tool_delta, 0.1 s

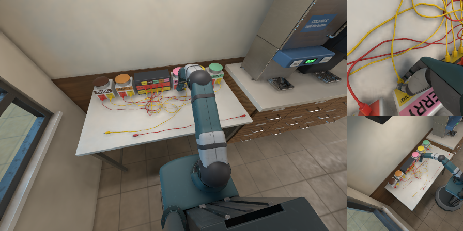R 94 700 789, 47 64 61, -69 69 -20, 2, tips 18 35 124, 16 59 126, 7 45 62. Base. Head -12 55. Camera 733, 0 82 57, 100 0 0

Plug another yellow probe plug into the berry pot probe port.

R494498504500500498498t499516494i503482493m500500501 B500500500 E501500
